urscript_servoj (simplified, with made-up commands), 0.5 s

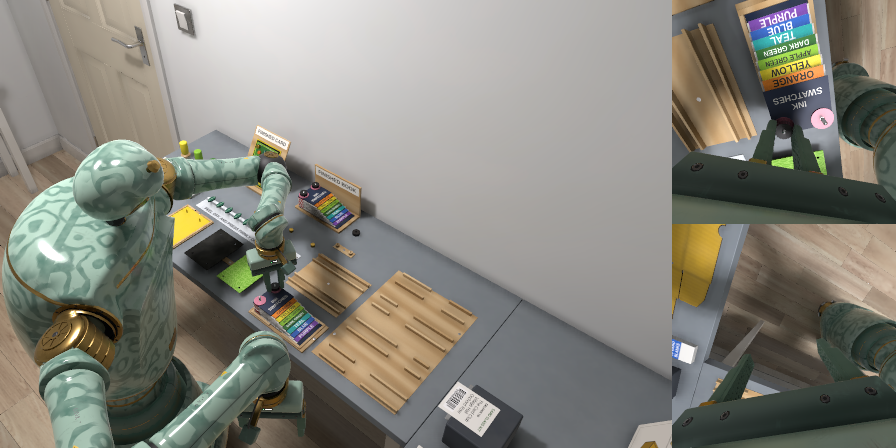R joints 126 65 -100 118 -117 116 -77, 454 -304 159, 0 -1 -100, -100 -1 0, 88. L joints 86 37 -74 129 128 -129 -112, 399 126 61, 0 0 -100, -92 -39 0, 22. Torso joints 211. Base. Camera 580 -791 1096, -2 74 -67, 100 3 0
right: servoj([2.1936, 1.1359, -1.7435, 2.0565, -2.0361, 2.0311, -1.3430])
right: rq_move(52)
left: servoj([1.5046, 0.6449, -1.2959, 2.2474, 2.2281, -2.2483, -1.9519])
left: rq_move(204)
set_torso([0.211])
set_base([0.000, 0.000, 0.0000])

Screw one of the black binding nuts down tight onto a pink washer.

right: servoj([2.1923, 1.1355, -1.7439, 2.0562, -2.0363, 2.0301, -1.3425])
left: servoj([1.4115, 0.6202, -1.2002, 2.2484, 2.2741, -2.3832, -2.4304])
left: rq_move(170)
